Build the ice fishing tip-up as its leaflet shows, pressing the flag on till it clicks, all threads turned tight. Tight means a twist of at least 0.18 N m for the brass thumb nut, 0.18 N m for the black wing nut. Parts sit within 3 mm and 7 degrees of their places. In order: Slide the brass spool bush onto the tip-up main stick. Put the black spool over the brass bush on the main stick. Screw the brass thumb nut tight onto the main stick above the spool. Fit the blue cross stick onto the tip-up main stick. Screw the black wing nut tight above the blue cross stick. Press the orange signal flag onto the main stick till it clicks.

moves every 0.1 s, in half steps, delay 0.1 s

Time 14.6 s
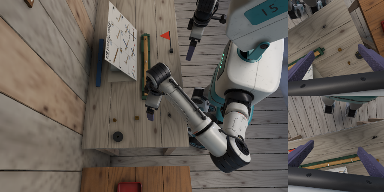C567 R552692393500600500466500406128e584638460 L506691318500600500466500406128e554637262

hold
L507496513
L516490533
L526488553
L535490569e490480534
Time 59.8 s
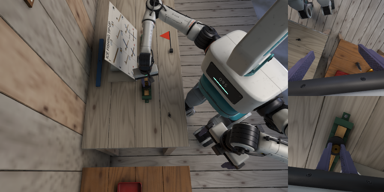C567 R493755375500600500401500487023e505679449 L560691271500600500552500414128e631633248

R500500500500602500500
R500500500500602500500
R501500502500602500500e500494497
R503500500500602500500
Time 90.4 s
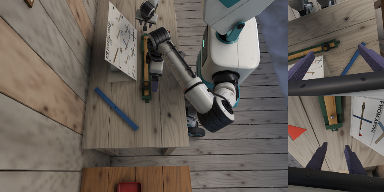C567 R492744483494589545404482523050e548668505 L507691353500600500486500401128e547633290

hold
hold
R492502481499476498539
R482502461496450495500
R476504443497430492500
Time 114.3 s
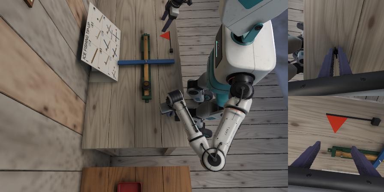C567 R522740477466594500500500400089e603679524 L527762330499600500406499466012e559695262

L465458582500420497500
L464470587500418500500
L464480590501418502500e425498584
L463486593501418502500e433496585
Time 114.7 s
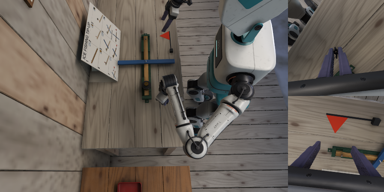C567 R522740477466594500500500400089e603679524 L520753347500600499440500420012e542695276

L463490593501416502500e444498583
L463492593501416502500e450496588
L462494594501418502500
L462496594503418500500
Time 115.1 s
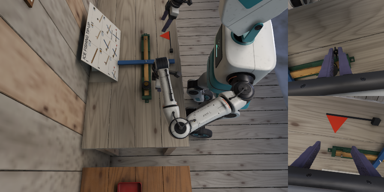C567 R522740477466594500500500400089e603679524 L512750367500600499500499400012e528694295

L461496592501418502500
L461498592502418503500
L462500594502416503500
L461502592501416502500
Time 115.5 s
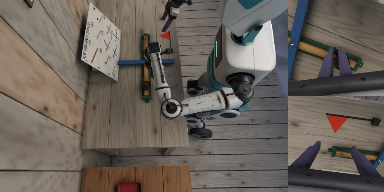C567 R522740477466594500500500400089e603679524 L504749388501600499559499419012e521694317

L461504592501418502500
L461506590502422503500e506492594
L470506571501436504500e509488577
L478508548502456503500
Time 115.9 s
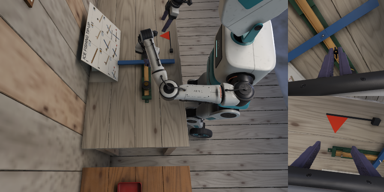C567 R522740477466594500500500400089e603678524 L495750408501600499595498469012e521693339

L486508525502476503500
L494504509501490502500
L498504501500496500500
hold
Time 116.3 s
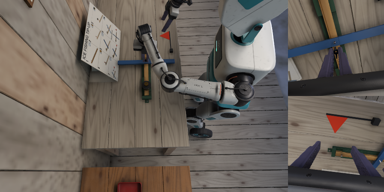C567 R522740477466594500500500400089e603679524 L492751415500600500600500490012e522693347

hold
hold
hold
L499506516
L501514529
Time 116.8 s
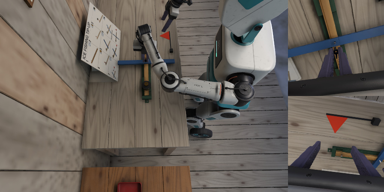C567 R522740477466594500500500400089e603679524 L492752416500600500600500491012e522693347

L502516523
L501516512
L500512503
L500510500
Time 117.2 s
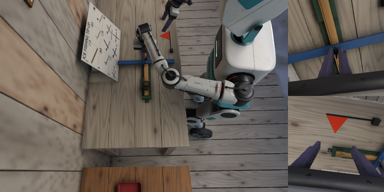C567 R522740477466594500500500400089e603679524 L492755420500600500600500491012e524694352

L500510500
L500512500
L500514500
L500512500
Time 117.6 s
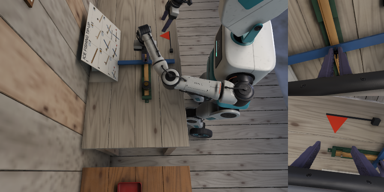C567 R522740477466594500500500400089e603679524 L492758420500600500600500491012e524695352

L500508500
hold
hold
L500502500500544500500
L500504500500588500500
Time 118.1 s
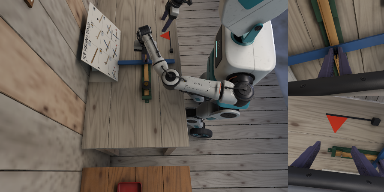C567 R522740477466594500500500400089e603679524 L492759420500600500600500491012e524696352

L500504500500602500500e499492498
L500502500500604500500
L500504500500606500500
L500504500500604500500
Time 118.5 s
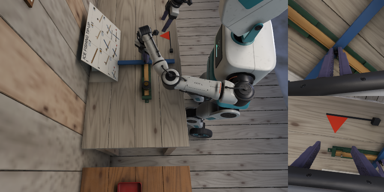C567 R522740477466594500500500400089e603679524 L492759420500600500569500427012e524695352

L500504500500604500500
L500504500500604500500e499494498
L500504500500604500500
L500504500500604500500
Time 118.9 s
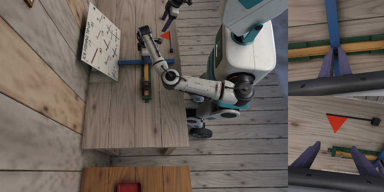C567 R522740477466594500500500400089e603679524 L492759420500600500496500400012e524694352

L500504500500604500500
L500504500500604500500e499494498
L500502500500604500500
L500502500500602500500
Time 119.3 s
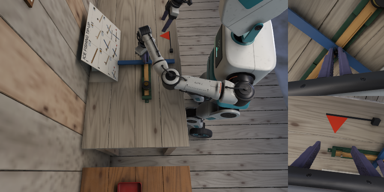C567 R522740477466594500500500400089e603679524 L492759420500600500426500433012e524693351

L500502500500602500500
L500504500500604500500
L500504500500604500500e500496500
L500504500500604500500
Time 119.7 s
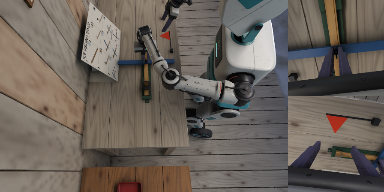C567 R522740477466594500500500400089e603679524 L492759420500600500400500506012e524693351

L500504500500604500500
L500502500500604500500
L500502500500604500500e498492501
L500504500500604500500
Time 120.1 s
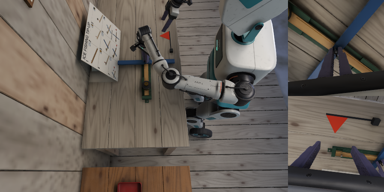C567 R522740477466594500500500400089e603678524 L492759420500600500434500575012e524693351

L500504500500602500500
L500504500500602500500
L500504500500604500500
L500502500500604500500e500498500
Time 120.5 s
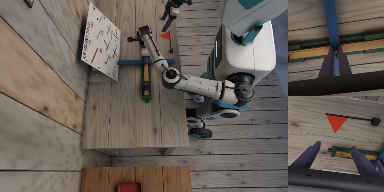C567 R522740477466594500500500400089e603679524 L492759420500600500507500600012e524692352

L500504500500604500500
L500504500500596500531
L500504500500560500500
hold
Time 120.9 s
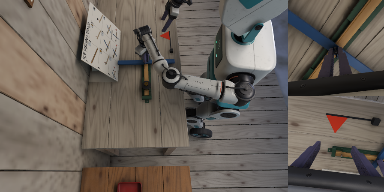C567 R522740477466594500500500400089e603678524 L492759420500600500575500566012e524692352

hold
hold
hold
L500498500500492500500
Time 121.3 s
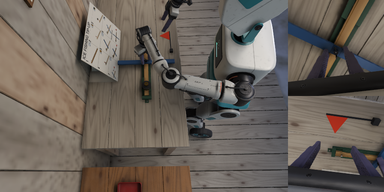C567 R522740477466594500500500400089e603679524 L492760420500600500581500559043e524692352

L500498500500454500500e500494500
L498500501500414500500
L498500501500396500500
L500500500500392500500e499498498
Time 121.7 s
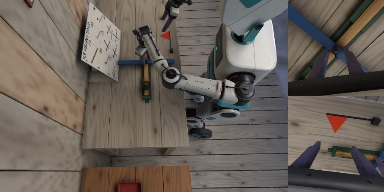C567 R522740477466594500500500400089e603678524 L492759420500600500556500583043e524692352

L500500500500392500500
L500498500500392500500
L500498500500392500500
L502500499500392500500
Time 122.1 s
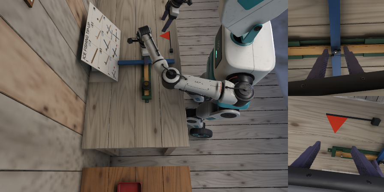C567 R522740477466594500500500400089e603679524 L492759420500600500477500597043e524692352

L500502500500392500500e500498500
L500502500500392500500
L500500500500392500500
L500500500499394498500
